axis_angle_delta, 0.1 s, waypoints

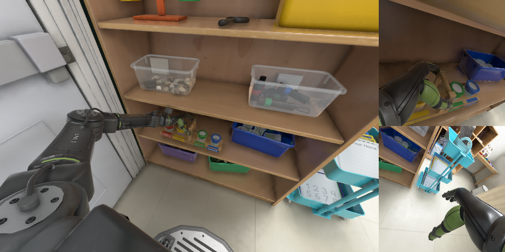R 195 -466 735, 0 0 -100, 99 -14 0, 96, tips 15 -12 123, 21 106 124, 4 106 125, -13 107 122, -28 104 102. L 610 293 471, 17 -77 -61, -99 -15 -8, 86, tips 14 1 125, 22 -103 125, 5 -97 126, -10 -43 56, -22 -41 51. Base. Head 28 43. Camera 94 39 1011, 65 34 -68, 46 -89 0

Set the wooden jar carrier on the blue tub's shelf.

right position: 0.0 0.0 0.0; rotation: 0.48 0.86 -0.15 0.2; thumb: 0.0 0.0 0.0; index: 0.0 0.0 0.0; ring: 0.0 0.0 0.0
left rotation: -0.88 0.47 0.04 0.3; gripper: 7.2; thumb: 0.7 -4.6 -0.5; index: 0.1 1.5 0.3; middle: 0.0 2.2 -0.2; ring: 0.0 0.0 0.0; little: 0.0 0.0 0.0
base: 0.1 0.0 -0.1
head: -1.0 -0.2
